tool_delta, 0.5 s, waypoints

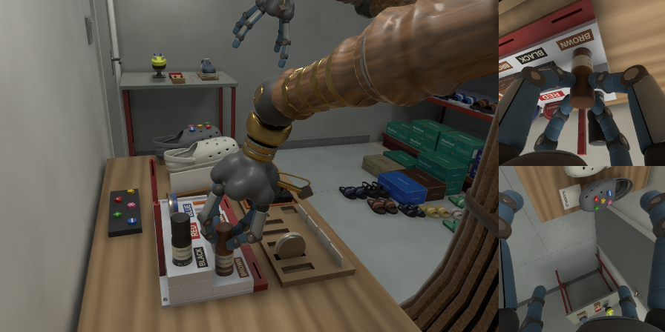R 34 117 1249, -37 91 16, -68 -39 62, 195, tips 0 -110 179, 109 0 179, 0 109 179, -109 0 179. L -36 408 595, -32 95 3, 61 23 -76, 32, tips 0 27 177, 26 0 177, 0 -25 177, -25 0 177. Camera 531, 1 40 91, 100 -3 0

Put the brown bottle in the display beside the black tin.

R500500500t500500500i500500500m500500500 L501501507500500500485t500493497i488500495m500510496r510500495
